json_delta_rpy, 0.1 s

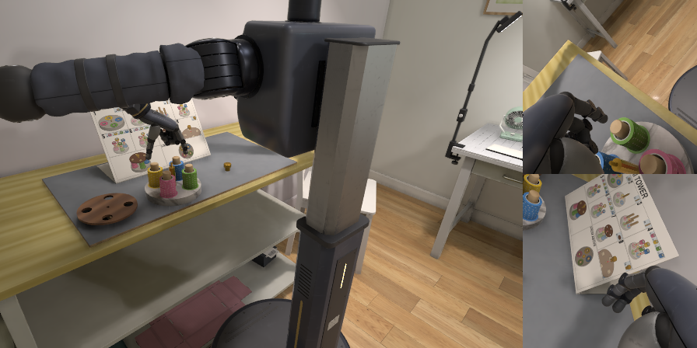R 494 -198 248, 0 0 -100, 52 86 0, 54, tips 15 12 125, 24 81 125, 7 82 126, -10 40 66, -22 40 59. L 354 210 164, 1 0 -100, 22 98 0, 65, tips 15 8 124, 15 -101 125, 6 -43 74, -10 -40 66, -21 -39 60. Base. Camera -491 569 550, 67 -59 -45, -64 -77 4

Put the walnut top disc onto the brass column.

{"right": {"grip": 0.57}, "left": {"position": {"x": 2.4, "y": 22.8, "z": -4.9}, "rotation": {"roll": -0.1, "pitch": 0.2, "yaw": -0.6}, "grip": 0.67}}
